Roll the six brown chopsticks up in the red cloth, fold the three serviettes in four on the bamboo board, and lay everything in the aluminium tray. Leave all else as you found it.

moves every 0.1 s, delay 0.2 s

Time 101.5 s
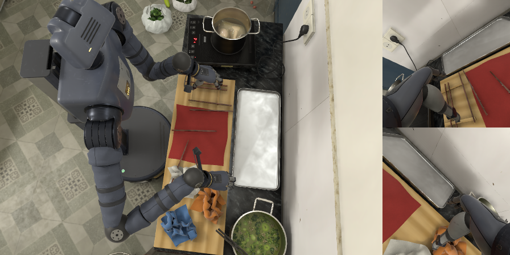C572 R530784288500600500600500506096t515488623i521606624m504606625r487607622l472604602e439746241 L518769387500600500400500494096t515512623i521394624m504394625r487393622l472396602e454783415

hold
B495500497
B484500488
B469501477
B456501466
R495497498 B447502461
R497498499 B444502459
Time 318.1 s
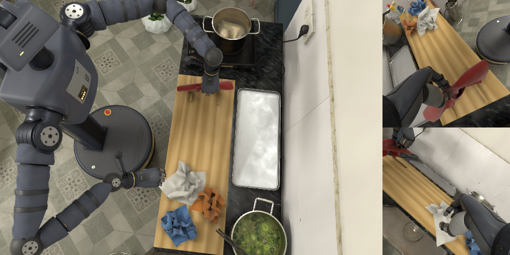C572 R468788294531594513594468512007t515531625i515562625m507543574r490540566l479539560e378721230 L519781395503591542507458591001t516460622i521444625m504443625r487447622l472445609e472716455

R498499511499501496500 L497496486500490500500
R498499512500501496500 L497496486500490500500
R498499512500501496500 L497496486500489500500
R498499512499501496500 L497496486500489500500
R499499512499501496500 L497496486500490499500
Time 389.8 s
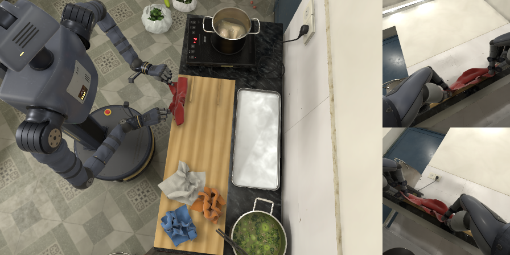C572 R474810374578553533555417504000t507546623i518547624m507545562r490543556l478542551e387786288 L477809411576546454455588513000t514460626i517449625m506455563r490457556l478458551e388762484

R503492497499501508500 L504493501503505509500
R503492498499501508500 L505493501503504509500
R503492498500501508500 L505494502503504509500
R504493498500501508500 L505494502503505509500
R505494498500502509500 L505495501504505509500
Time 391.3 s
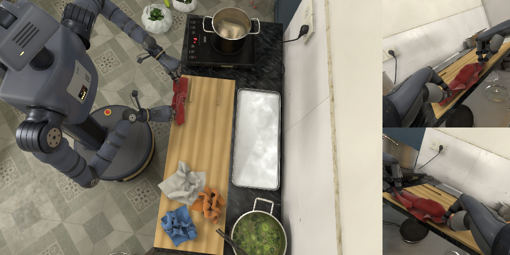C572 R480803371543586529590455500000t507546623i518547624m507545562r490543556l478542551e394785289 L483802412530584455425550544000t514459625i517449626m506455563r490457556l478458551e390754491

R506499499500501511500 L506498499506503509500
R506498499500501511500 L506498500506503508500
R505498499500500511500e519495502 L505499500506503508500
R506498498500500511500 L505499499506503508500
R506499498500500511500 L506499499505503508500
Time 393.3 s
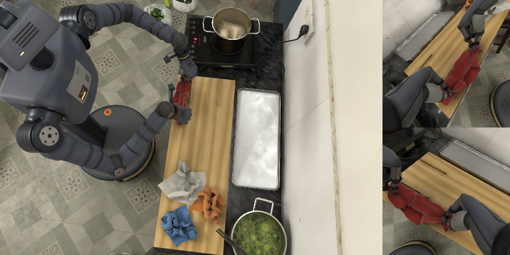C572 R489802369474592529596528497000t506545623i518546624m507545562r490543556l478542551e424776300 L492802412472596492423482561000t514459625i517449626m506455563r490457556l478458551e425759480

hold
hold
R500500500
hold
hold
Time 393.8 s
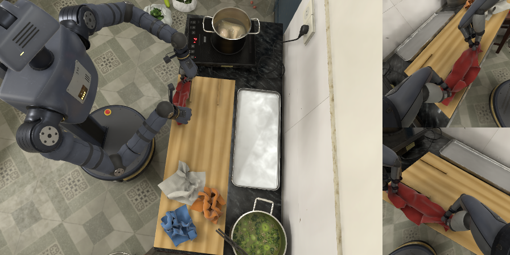C572 R489802369475592529596527497000t506545623i518546624m507545562r490543556l478542551e423776300 L492802412472596492423482561000t514459625i517449626m506455563r490457556l478458551e425759480

hold
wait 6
R500500500
hold
hold
hold
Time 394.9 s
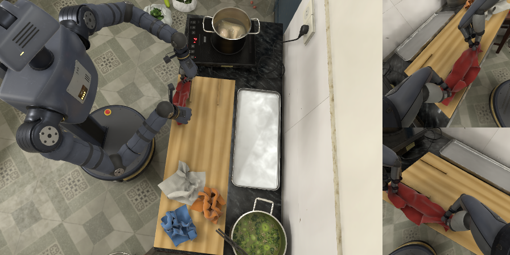C572 R489802369475592529596527497000t506545623i518546624m507545562r490543556l478542551e423776300 L492802412472596492423483561000t514459625i517449626m506455563r490457556l478458551e425759480

hold
hold
hold
hold
hold
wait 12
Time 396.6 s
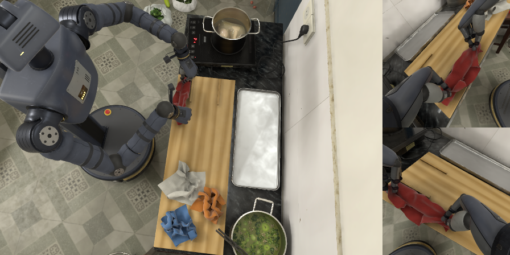C572 R489802369475592529596527497000t506545623i518546624m507545562r490543556l478542551e423776301 L492802412472596492423483561000t514459625i517449626m506455563r490457556l478458551e425759480

hold
hold
hold
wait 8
R500500499 L500500500500499500500
R499500498499500500500 L500500501500498499500
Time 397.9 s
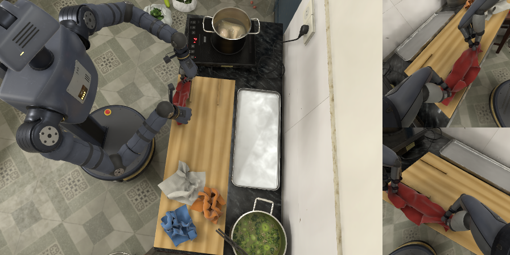C572 R489802369475592529596527497000t506545623i518546624m507545562r490543556l478542551e423776301 L492802412472596492423483561000t514459625i517449626m506455563r490457556l478458551e425759480

R499500497 L499500503501497499500
R499500496498500499500 L499500504502496498500
R499500495497499499500 L499499504502496498500
R499500496 L499499504501496498500
R499499496498500500500 L500500505501496498500
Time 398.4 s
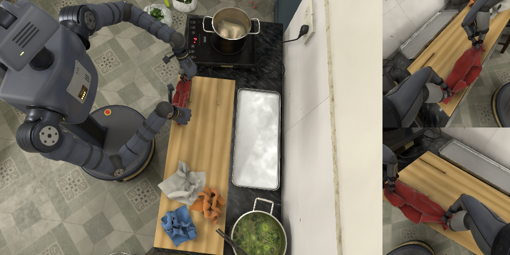C572 R488802368475593527596527496000t506545623i518546624m507545562r490543556l478542551e423776300 L492802413475596492419484556000t514459625i517449626m506455563r490457556l478458551e424759481

R498499496498500499500 L500500505502496498500
R498500496497499499500 L499500504502496498500
R498500496 L499500504502496498500
R499500496498499499500 L499500504502496498500
R499500496498499499500 L500500504501496499500
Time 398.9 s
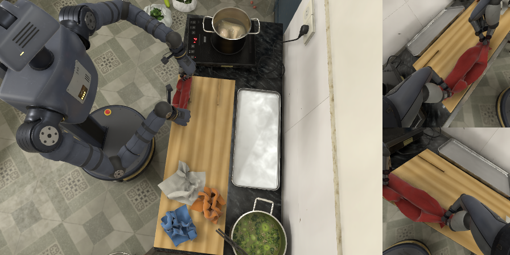C572 R488802365476595522597525497000t506545623i518546624m507545562r490543556l478542551e423776298 L492802416479597493415485550000t514459625i517449626m506455563r490457556l478458551e421758483

R499500496498500500500 L500500503501496499500
R499500497498500500500 L499500502501497499500
hold
hold
hold
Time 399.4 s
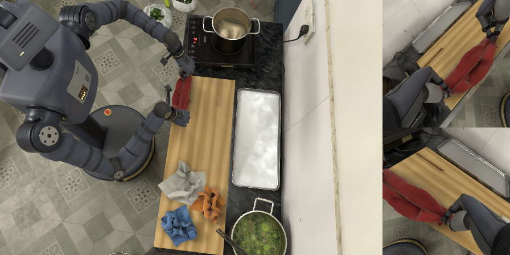C572 R487802364477595519597524497000t506545623i518546624m507545562r490543556l478542551e423776297 L492802417481598493411486544000t514459625i517449626m506455563r490457556l478458551e419758484

hold
hold
hold
hold
hold
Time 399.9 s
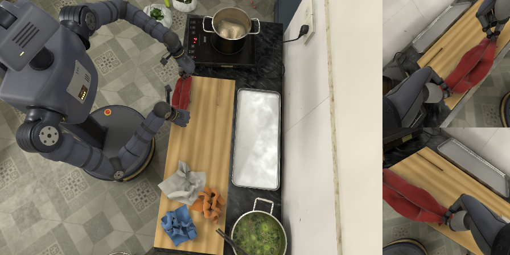C572 R487802364477595519597524497000t506545623i518546624m507545562r490543556l478542551e423776297 L492802417481598493411486544000t514459625i517449626m506455563r490457556l478458551e419758484

hold
hold
hold
L501500501501499500500
R501499499499500501500 L501500502502499501500
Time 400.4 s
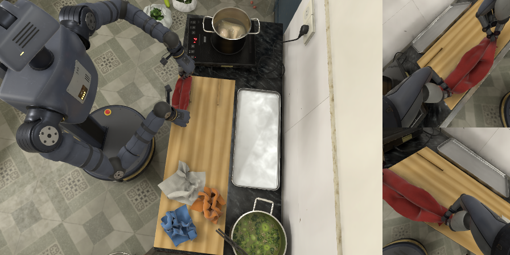C572 R487802364477595519597524497000t506545623i518546624m507545562r490543556l478542551e423776297 L492802417481598493411486544000t514459625i517449626m506455563r490457556l478458551e419758484

R502499497498499503500 L501499502503498502500
R502500497498499504500e508495499 L502499502503497502500
R502500497498499504500 L502500502503497502500
R501500497498500503500e510492496 L502500502503497502500
R502499497498500503500e511491494 L502500502504497503500
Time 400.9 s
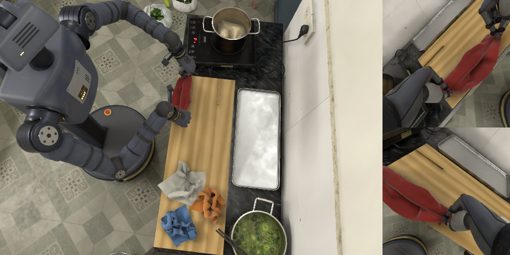C572 R488802363472595516596528497000t506545623i518546624m507545562r490543556l478542551e426774297 L493802419479598497410482540000t514459625i517449626m506455563r490457556l478458551e421758483

R502499496498499503500e510491496 L502500502504497503500
R501500498499499503500e507494499 L502499502503498502500
R501500499499500502500 L501500502502498501500
R500500499499500501500 L501500501
hold
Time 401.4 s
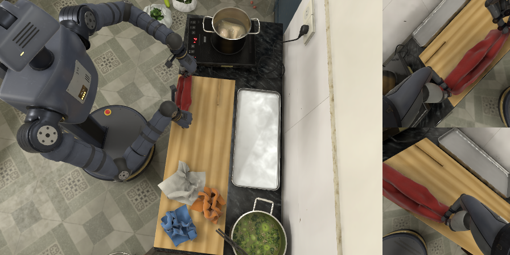C572 R488802361467593513594534497000t506545623i518546624m507545562r490543556l478542551e430771296 L493802420475597501409476534000t514459625i517449626m506455563r490457556l478458551e424759481

hold
hold
hold
hold
hold
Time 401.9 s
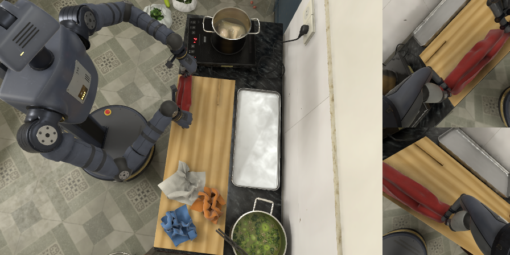C572 R488802361467593512594534497000t506545623i518546624m507545562r490543556l478542551e431770296 L494802420475597501409476534000t514459625i517449626m506455563r490457556l478458551e424759481

hold
hold
hold
R502500500501500501500 L501500500501501501500
R503500499501500503500e506495497 L502500499503501502500
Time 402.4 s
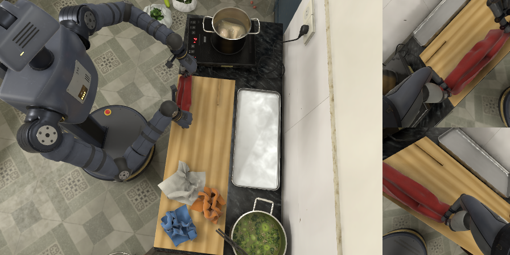C572 R488802361467593512594534497000t506545623i518546624m507545562r490543556l478542551e431770296 L494802420475597501409476534000t514459625i517449626m506455563r490457556l478458551e424759481

R504500498502501504500e509492495 L505500499504502504500
R506500497503501505500e508492496 L506500499505503505500
R506500498503501505500e506494500 L506500499505503505500
R506501498503502505500 L505501498505503505500
R506501498502502506500 L506501498505503505500
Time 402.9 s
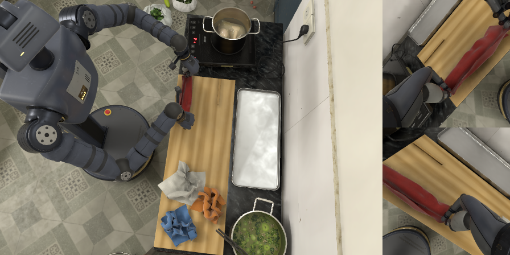C572 R490802360461590516591540497000t506545623i518546624m507545562r490543556l478542551e433768294 L496802420469595509412468535000t514459625i517449626m506455563r490457556l478458551e429759478

R506500498502501506500 L506500499506503505500
R506500498503501505500 L506500499506503504500
R506501498503501505500 L506500499505503504500
R505500498502501504500 L505500499504502504500
R504500499501501503500 L504500499503502503500
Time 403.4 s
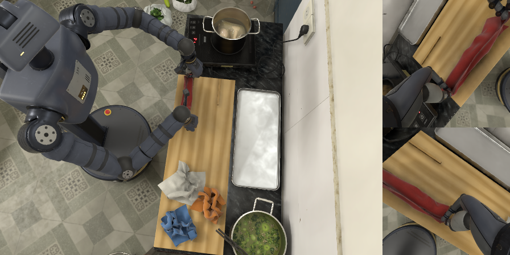C572 R493802360452585522587550497000t506545623i518546624m507545562r490543556l478542551e436766296 L498802420462590520417457536000t514459625i517449626m506455563r490457556l478458551e437759472

hold
R500500499
hold
hold
hold
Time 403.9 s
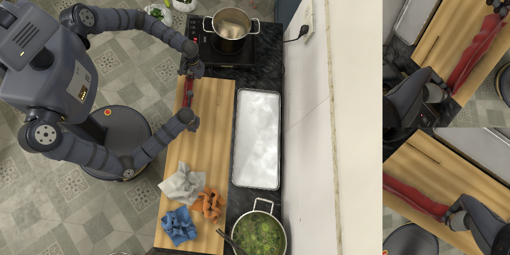C572 R494802359449583523585553497000t506545623i518546624m507545562r490543556l478542551e437765297 L500802419459588523420453537000t514459625i517449626m506455563r490457556l478458551e441759469

hold
R500500500
hold
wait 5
R501500500500500502500 L501500500501500502500
R503501500500500503500 L503501500502500504500
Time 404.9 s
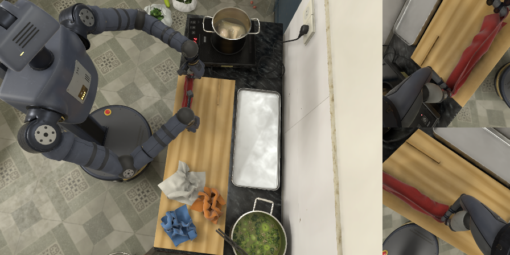C572 R494802359449583523585553497000t506545623i518546624m507545562r490543556l478542551e437765297 L500802419459588523420453537000t514459625i517449626m506455563r490457556l478458551e441759469

R506501499500500505500 L505501500502500505500
R507501499501500507500 L506501500503500507500
R507501499501500507500 L507501499503499508500
R506502499500500507500 L507501499503499508500
R507501499500500507500 L506501499503500507500
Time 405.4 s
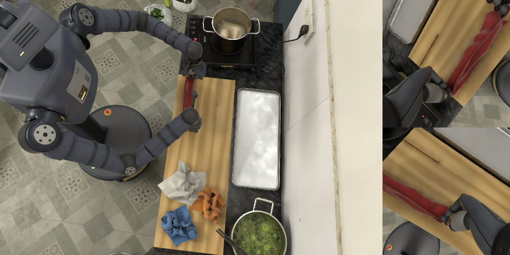C572 R496802359443579524581559497000t506545623i518546624m507545562r490543556l478542551e440763300 L501802419452584526424446535000t514459625i517449626m506455563r490457556l478458551e445758466

R507501500500500507500 L506501499504500507500
R507501499500500507500 L507502500504500508500
R506501499500500507500 L507501500503500507500
R505501499500500506500 L505501499502500506500
R503501500500500504500e508489504 L503500499502500504500
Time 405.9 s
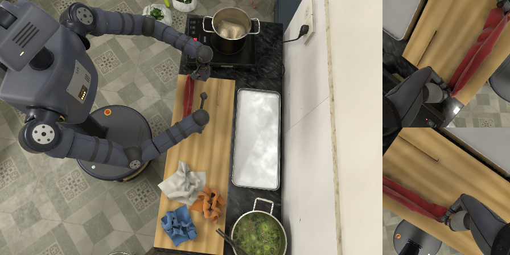C572 R499803359433570524572570497000t506545623i518546624m507545562r490543556l478542551e445757306 L504803419440574530432433530000t514459625i517449626m506455563r490457556l478458551e452757458

R502500500500500502500 L501500500501500502500
L500500500
hold
hold
hold
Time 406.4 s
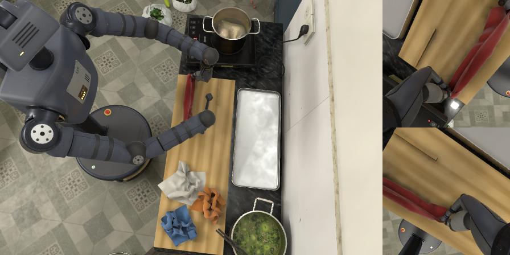C572 R501803359428565524567575498000t506545623i518546624m507545562r490543556l478542551e448753308 L506803419435569532437428529000t514459625i517449626m506455563r490457556l478458551e456755454

hold
hold
hold
hold
hold
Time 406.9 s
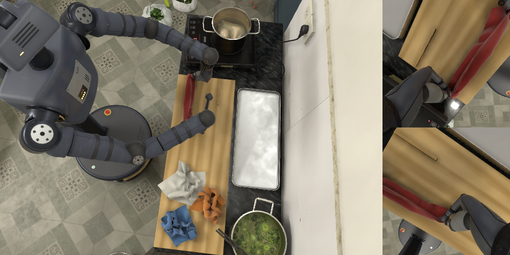C572 R501803359428565524567574497000t506545623i518546624m507545562r490543556l478542551e448753308 L506803419436569532437428529000t514459625i517449626m506455563r490457556l478458551e456755454

hold
hold
hold
hold
hold
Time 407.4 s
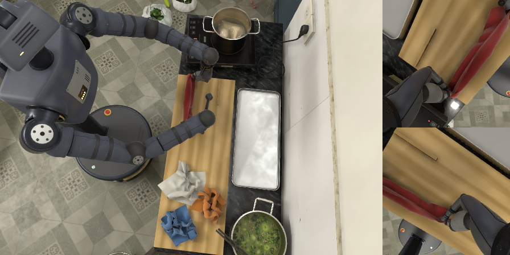C572 R501803359428565524567574497000t506545623i518546624m507545562r490543556l478542551e448753308 L506803419436569532437428529000t514459625i517449626m506455563r490457556l478458551e456755454

hold
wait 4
R500499500500500498500t509508498i501493497m500500501 L500500499499500498500t502487495i502513495m500500501l500500501
R501499500500500495500t509498500i499503500m500499505r500498504l501499503 L501500498498500495500t502497498i500503498m500501505r500502503
R501500500500500494500t509488502i498515502m500499506r500496506l501498507 L501499498498500494500t501508499i498489501m500501509r500502507l501502505
R500500500500500494500t508485502i497519502m500498508r500498505l500498505 L501499498498500495500t502511499i498485500m500499508r500502505l501503508
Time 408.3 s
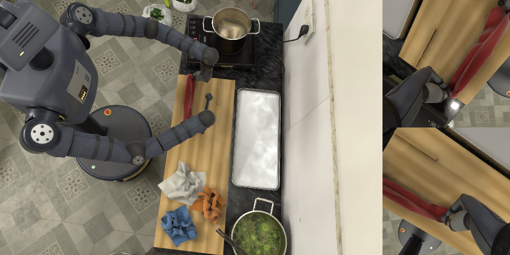C572 R501803359429566524568574497000t506545623i518546624m507545563r490543556l478542551e448753308 L506803419436570532436429529000t514459625i517449626m506455563r490457556l478458551e455755454

R500500501500500494500t510485502i497520502m500499507 L501500498498500495500t502512499i499487499m500499504r500501503
R501500501500500494500t503492500i499510500m500500502r500500502l500500502 L501500498498500495500t500507500i499494499m500500502r500500502
R501499501500500494500t501497500i500502500m499500502r500500502 L501500498498500495500t500502500i500499500r500500502
R501499501500500495500t499500500m499500502r500500502 L501500498497500495500m500501501r500500502
R500500500500500497500t499501500r500500502l500500501 L500500499498500497500m500501501r500500502
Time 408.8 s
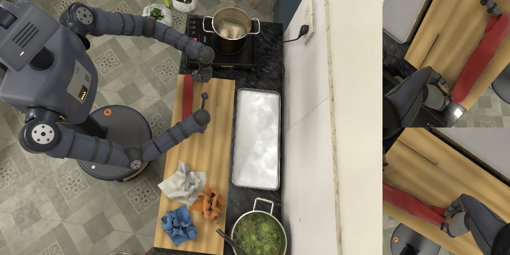C572 R502803359437574524576565497010t516529624i515565625m507543573r490540562l478540557e446757304 L507803418444577529429437532011t515471624i515435625m506455572r490460562l479461559e452757457

Rr500500502 Lr500500502
Rr500500502 Lm500500501
Rl501499501
hold
L500499499500500499500
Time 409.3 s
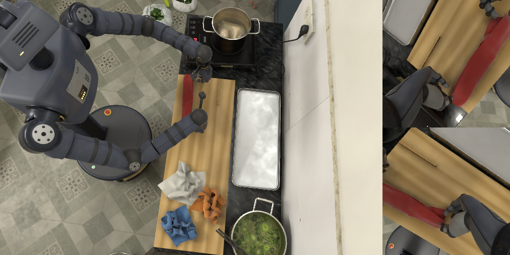C572 R502803359441577524579562497010t515529624i515565625m506543574r490540566l478540559e444758303 L507803417447581527426441533010t515471624i515435625m506457574r490460565l479461559e451757459

R501500501500500498500 L501499499499500498500
R503500502500500495500 L502500498498500496500
R504500503501500493500 L502500497496499494500
R504500503501500491500 L503500496495499493500
R504500504501500490500 L504500496494499492500
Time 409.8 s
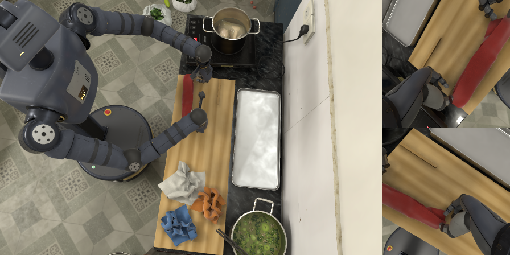C572 R503804360443579524581559497010t515529624i515565625m506543574r490540566l479539560e444758302 L508803416450583526425444534010t515471624i515435625m506456574r490460566l479461559e450758459

R504500504501500490500 L504500495494499492500
R506500503502499491500 L504500496494500492500
R506500503502499491500 L506499495494500492500
R506499503502499491500 L506499495493500493500
R506498503502498491500 L506498495493501493500
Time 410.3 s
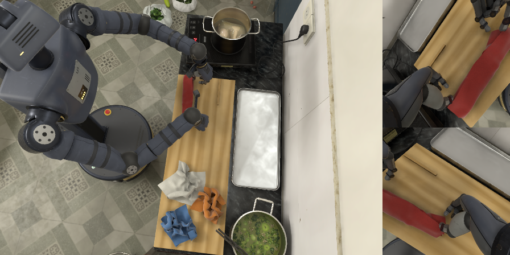C572 R506804362457587526590544499010t515529624i515565625m506543574r490540566l479539560e441761299 L510803414462591516417459538010t515471624i515435625m506456574r490460566l479461559e445760463

R507496502502497491500 L505496495493501494500
R506493500501495492500 L505493494494502495500
R506487496501493494500 L506488493495504496500
R506483492501492495500 L505484492495505497500
R504484487500491496500 L504483493496506498500
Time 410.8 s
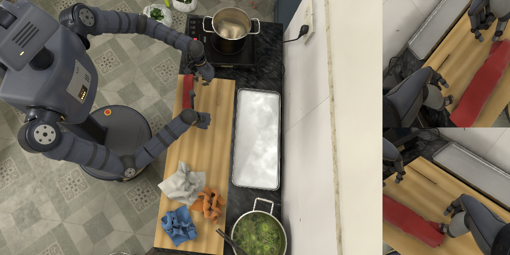C572 R510803363470591527595530504010t515529624i515565625m506543574r490540566l479539560e439763297 L514802411473596506414473543010t515471624i515435625m506456574r490460566l479461559e442761465

R501486483499491497500 L502484494498506499500
R499487481499491498500 L501485495498506500500
R498488479499491498500 L501486495498507500500
R498489479499490498500 L501487496499507500500
R499489479499490498500 L500487496499507500500
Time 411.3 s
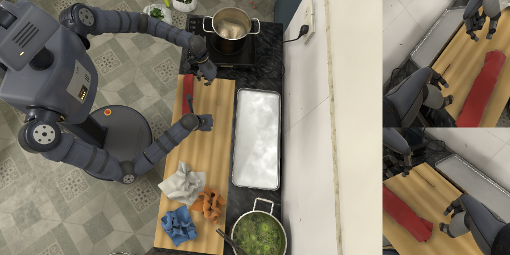C572 R512794355473594521595522521010t515529624i515565625m506543574r490540566l479539560e439760290 L516793407477597502419480554010t515471624i515435625m506456574r490460566l479461559e445759465

R499488479499490498500 L500487496499507500500
R498488479499491498500 L501486495499506500500
R498489479499491498500 L501487495499506500500
R498489480499491498500 L500488496499507500500
R499491484500492499500 L500490497499506500500
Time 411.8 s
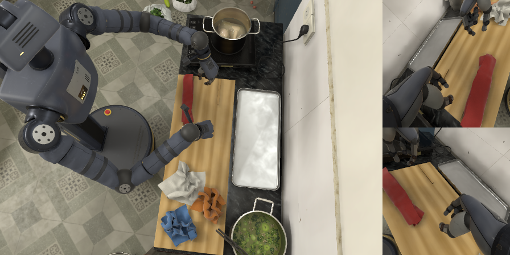C572 R511788344474595515591519537010t515529624i515565625m506543574r490540566l479539560e438757281 L516786404477597502426481565010t515471624i515435625m506456574r490460566l479461559e448756464

R499494489500495500500 L500493498499504500500
L501496499
R500499499500499500500
hold
hold
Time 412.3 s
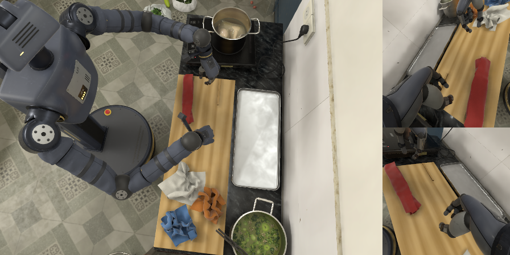C572 R510784336474596511586518547010t515529624i515565625m506543574r490540566l479539560e438754276 L517782403478597503432482571010t515471624i515435625m506456574r490460566l479461559e450755463

hold
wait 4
Re501496496
Re502490491
Re504485487
Re504482486
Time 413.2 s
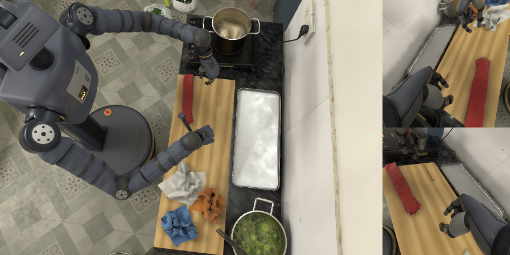C572 R510784336474596511586518548010t515529624i515565625m506543574r490540566l479539560e438753275 L517782403478597503432482571010t515471624i515435625m506456574r490460566l479461559e450755463

Re504481487
R498499498500501499500t500495500i500504500 Lt500505500i500496500
R492500492500503496500 L499500500
R485500486501505494500
R478500478502508491500
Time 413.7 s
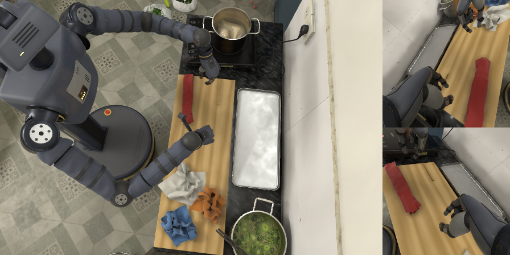C572 R510784336475596511586517547011t515528624i515566625m506543574r490540566l479539560e439745269 L517782403478597503432482571011t515472624i515435625m506456574r490460566l479461559e451755463

R474500474502509488500 L499499497
R472500473502509488500 L498500491
R472499473502509488500 L496501483500499500500
R472500473502510488500 L494501474500498500500
R472501474503510488500 L493501469
